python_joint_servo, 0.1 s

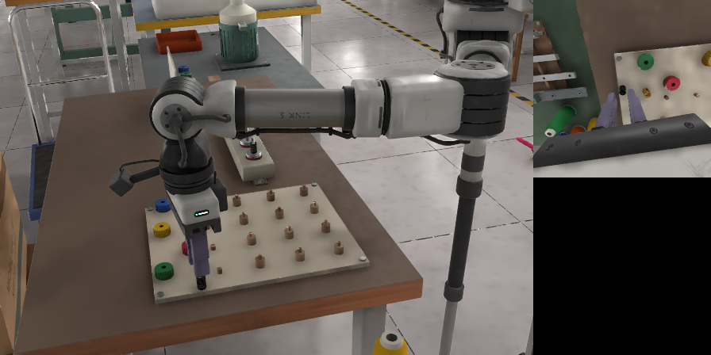R joints -61 97 89 76 84 92 159, 799 240 46, 0 0 -100, 10 -99 0, 21. Torso joints 586. Base. Camera 862 936 527, -21 -86 -46, -97 25 -4
arm.servo_j([-1.069, 1.690, 1.562, 1.321, 1.458, 1.614, 2.783])
arm.gripper.move(0.021)
torso.move(0.586)
base.move(0.000, 0.000, 0.000)

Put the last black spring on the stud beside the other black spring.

arm.servo_j([-1.070, 1.686, 1.564, 1.326, 1.461, 1.609, 2.781])
